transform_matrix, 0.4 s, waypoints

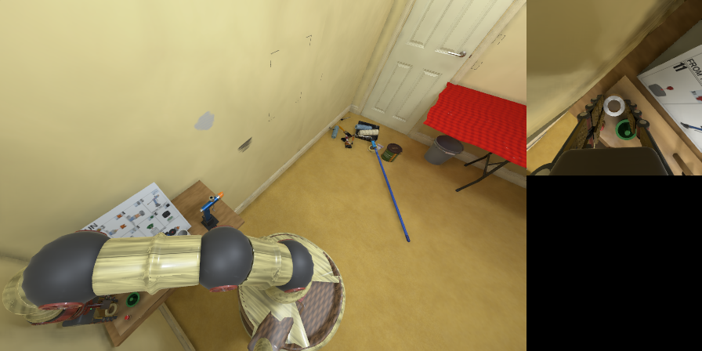R 499 489 52, 3 3 -100, 73 -69 0, 40. Base. Camera 23 140 956, 37 -47 -80, -78 -62 1
matrix: 0.687 0.726 0.026 0.499 0.726 -0.687 0.027 0.489 0.038 0.000 -0.999 0.052; gripper: 0.040
base: 0.000 0.000 0.000

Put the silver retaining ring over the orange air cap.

matrix: 0.880 0.474 0.032 0.498 0.460 -0.868 0.190 0.418 0.117 -0.152 -0.981 0.112; gripper: 0.030
